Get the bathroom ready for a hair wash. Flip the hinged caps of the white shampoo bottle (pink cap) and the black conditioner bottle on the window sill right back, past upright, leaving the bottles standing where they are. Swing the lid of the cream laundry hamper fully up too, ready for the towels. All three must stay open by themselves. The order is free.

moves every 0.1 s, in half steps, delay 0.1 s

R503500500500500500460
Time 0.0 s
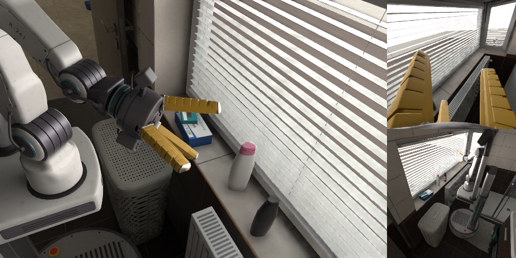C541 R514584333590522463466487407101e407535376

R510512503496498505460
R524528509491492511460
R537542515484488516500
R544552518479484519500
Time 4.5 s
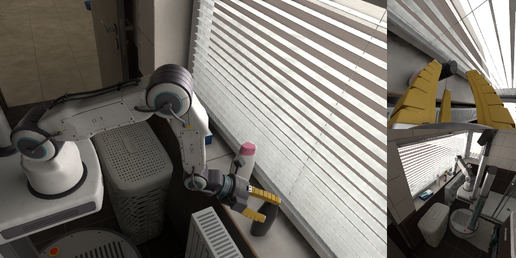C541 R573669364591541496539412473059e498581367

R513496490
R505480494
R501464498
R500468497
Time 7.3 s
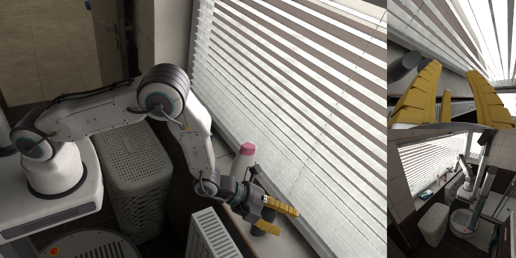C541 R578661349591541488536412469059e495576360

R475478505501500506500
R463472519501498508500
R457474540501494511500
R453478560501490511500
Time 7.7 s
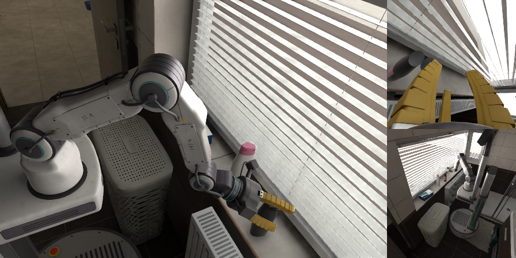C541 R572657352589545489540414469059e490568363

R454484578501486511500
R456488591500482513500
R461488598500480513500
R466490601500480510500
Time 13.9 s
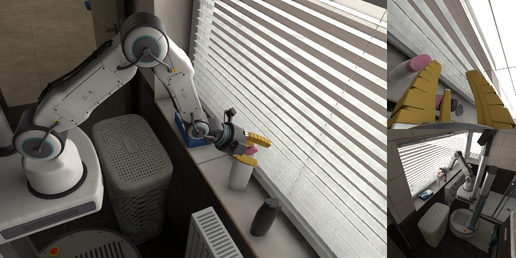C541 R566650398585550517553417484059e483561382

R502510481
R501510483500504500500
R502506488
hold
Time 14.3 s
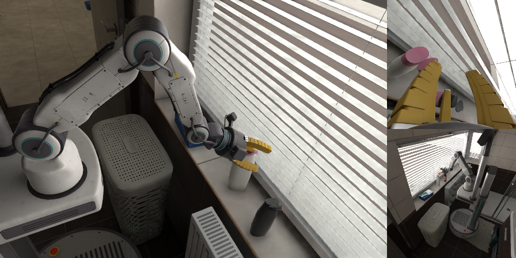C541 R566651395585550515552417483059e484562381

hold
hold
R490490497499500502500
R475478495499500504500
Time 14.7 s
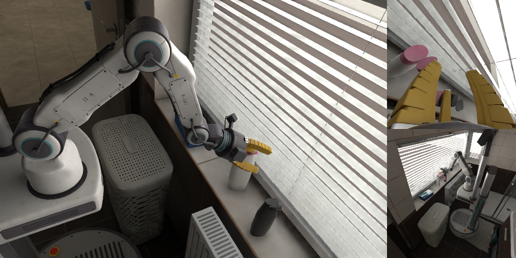C541 R566652395585551514552417483059e484561380

R458468504499498507500
R444468518498494509500
R434476542496488507500
R429484564495480506500
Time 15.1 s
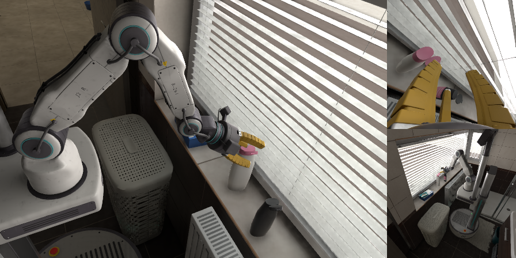C541 R558646396582554516556419485059e477554380

R431492578493476505500
R431498583493474505500
R432504586492472504500
R430508588492470504500
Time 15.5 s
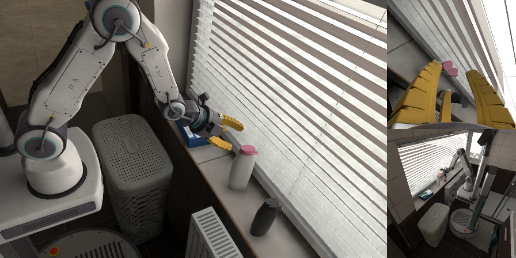C541 R541644413576559528561421500059e466548387

R428510588492470504500
R426512587493470505500
R427514585493470502500
R427514585493470502500
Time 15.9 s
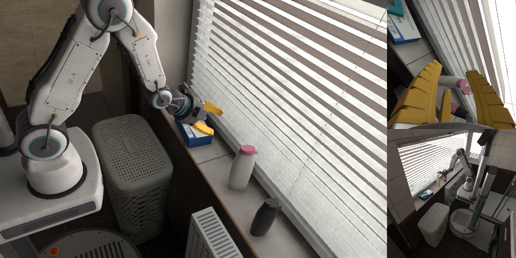C541 R526646431567563539561423519059e461547394

R426516584494470501500
R423518581494468501500
R420520579494468501500
R418522578494468501500
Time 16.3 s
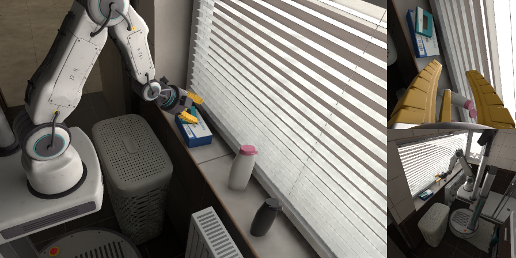C541 R511649449557565550555424536059e457548402

R416524573494468501500
R414526569496468499500
R412530562496468499500
R410532558496470499540
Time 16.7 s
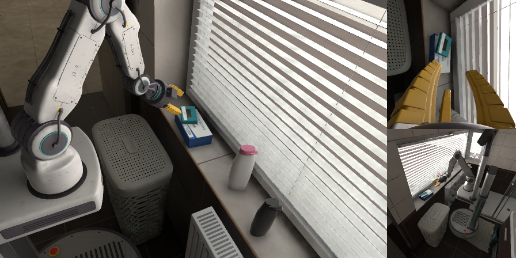C541 R496654462546567558545426549059e454551410

R409534554497470497540
R405538549497470497540
R405542543495470496540
R406544539495470496540
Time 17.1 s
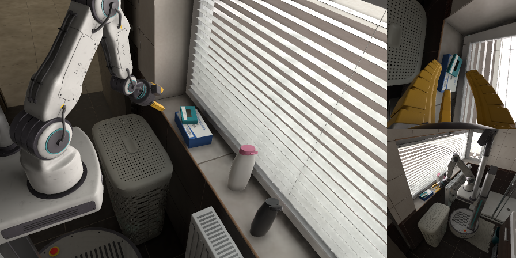C541 R477662474534568564532427561059e449556420

R405548533497470497537
R405550528497470497500
R406552523498472496500
R405554521498472496500
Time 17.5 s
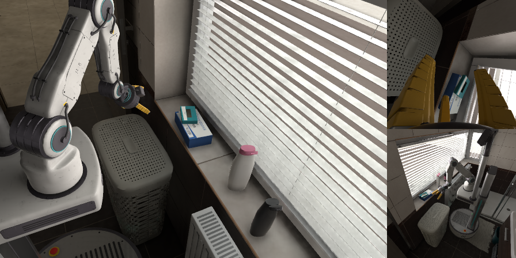C541 R455674482520570569513429569092e439566435

R406556516498472496500
R406556511498472496500
R407558506498472496500
R408560505498472496500
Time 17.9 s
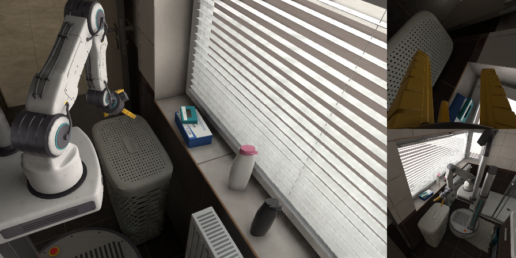C541 R435686486508571570496430571101e429578444

R408562502498472496500
R410562499500474497500
R413564496500474497500
R414564491501474496500
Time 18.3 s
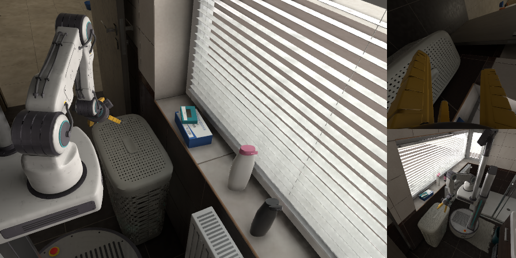C541 R418698487498571570481431570101e420588449

R416568488499474494500
R421570486498476496500
R427570484500480497500
R436568483500482500500
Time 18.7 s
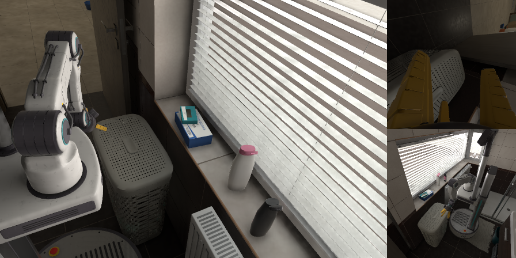C541 R400713485487572568465432565101e407603452

R447564485500486500500
R459558487500490500500
R470548489499492502500
R478540492
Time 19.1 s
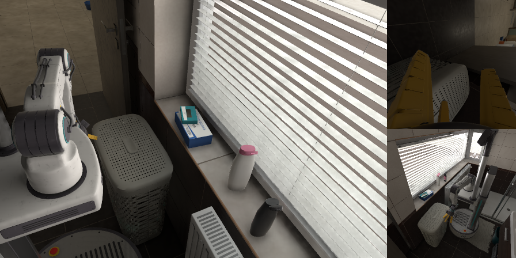C541 R388729482480572566458433561101e397620451

R487530494502496501500
R492522494
R495510496
hold
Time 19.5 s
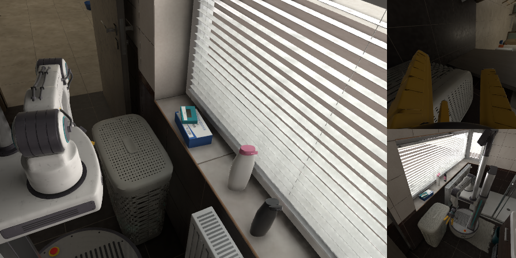C541 R385735481478572566457432559101e396625450

hold
R503500500
R503502500
R502516501
R500532503
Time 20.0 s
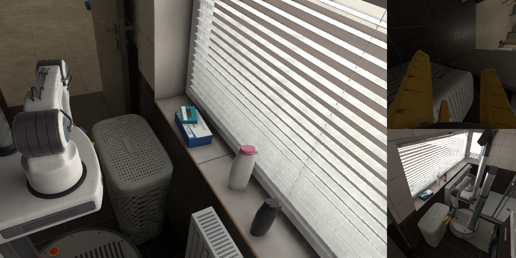C541 R385736482478572566457432559101e395627450

R500550503
R503564503
R503568503
R505566504
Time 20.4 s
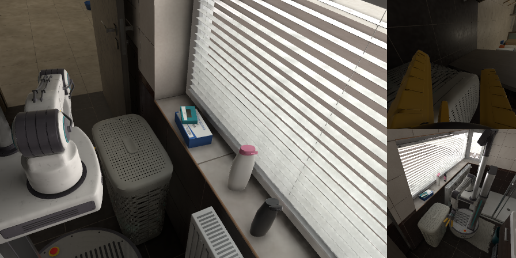C541 R385748482478572566457432559101e396640448

R509556505500502500500
R515542507499504502500
R518524510499504502500
R517508511500504500500
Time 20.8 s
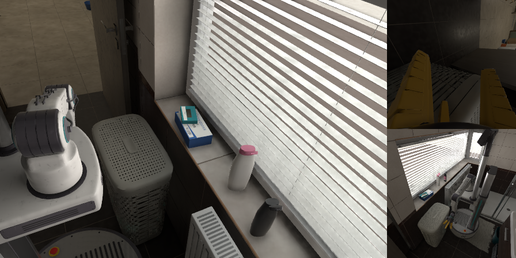C541 R387759484479572567458432560101e399649446

R512490507
R506476502
R504458501500500500500
R505446504
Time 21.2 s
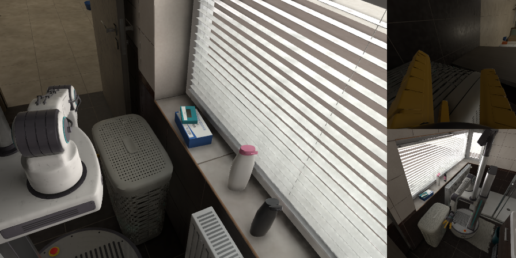C541 R388757485481572567459432561100e399645448

R509432508500502500500
R512420510502502501500
R518408512504504501500
R523400516507504501500
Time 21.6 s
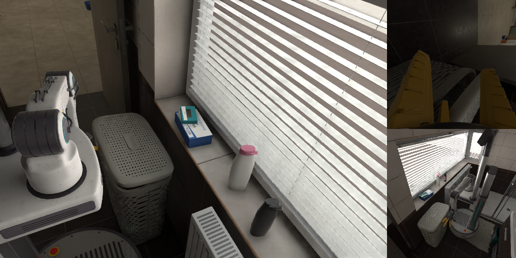C541 R390742486481572567461432562100e400629451

R531398523507506501500
R538400529507508501500
R546402533507510501500
R550406536507512501500
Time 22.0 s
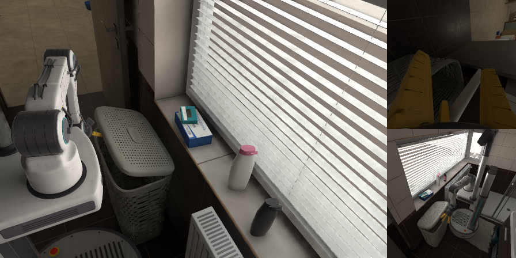C541 R396720491485568572465429560100e406610453

R558410540507514501500
R562416544507514501500
R568422546507514501500
R571428548507516501500
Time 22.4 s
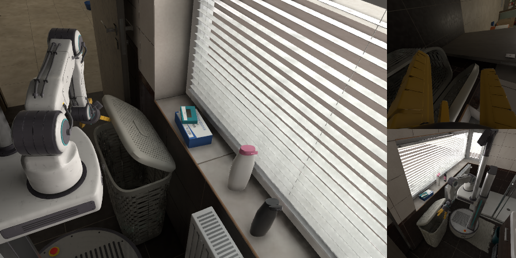C541 R408702500492564576472425560100e415594451

R575434551507516501500
R579440552508516499500
R582448552507514498500
R580456550504514498500
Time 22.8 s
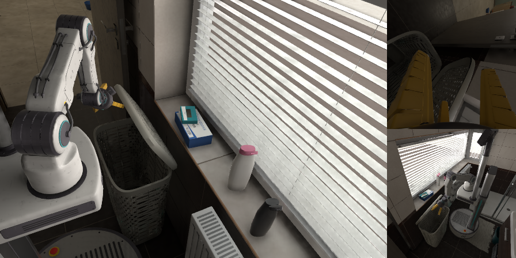C541 R422690509500561579479423559101e422587449

R577466548503514500500
R572474541503512500500
R564484535501510498500
R557488531501508498500
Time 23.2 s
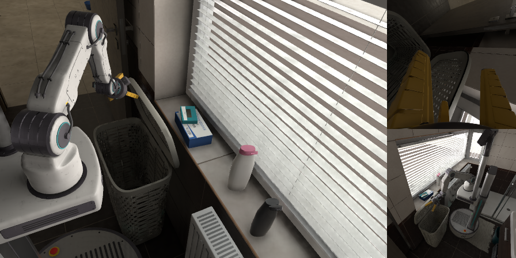C541 R439682521509559580485421560100e432584447

R549492525500508500500
R540494520500506500500
R530496514
R524498509501502498500
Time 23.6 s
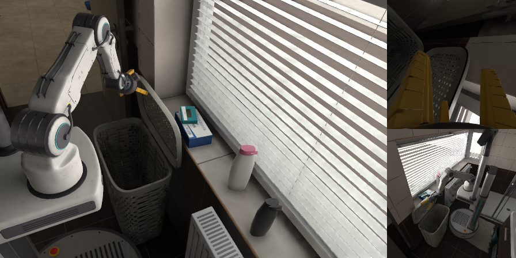C541 R448680526514559580488421560101e435585447

R515498504
R507498501
R504498498500500500500
hold
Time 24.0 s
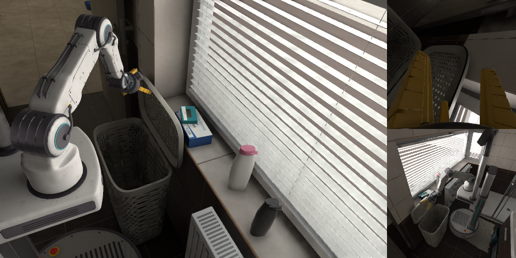C541 R450680527514559580488421560100e436586447

R501496498
R488492498500498500500
R474484497498494499500
R457478496497492500500
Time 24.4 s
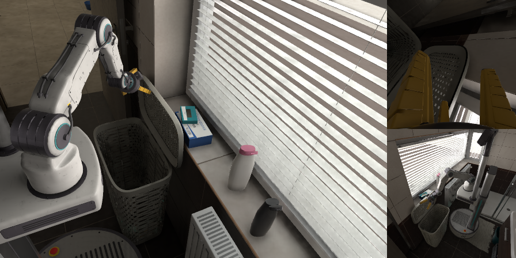C541 R449679527514559580488421560101e436585447

R445474494496490502500
R437470492494488501500
R432470491494486501500
R437472492494488501500
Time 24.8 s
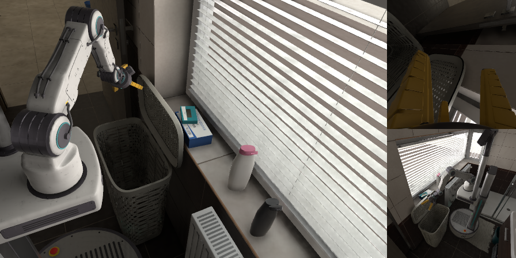C541 R436673526507561579483423562101e428577444

R445476491494490501500
R457478493497492500500
R467484493497494500500
R481492495
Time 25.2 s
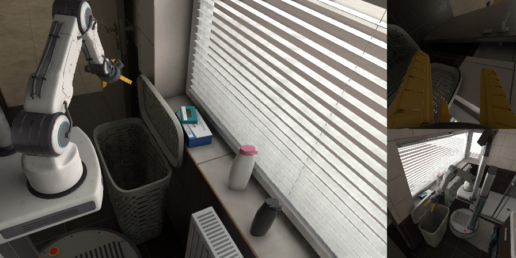C541 R425668525502564577479425563101e423573441

hold
hold
R501498498
hold
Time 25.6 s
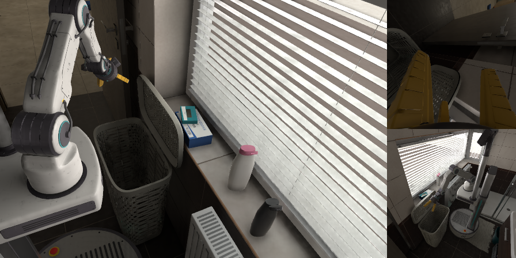C541 R424668525501565576478426563101e423573441

hold
hold
hold
hold
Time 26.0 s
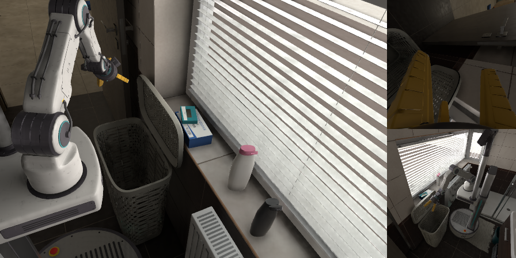C541 R423668525501565576478426563101e423572441

hold
hold
hold
hold
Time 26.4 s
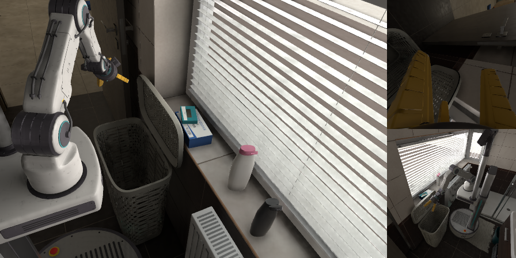C541 R423668525501565576478426563101e423572441

done
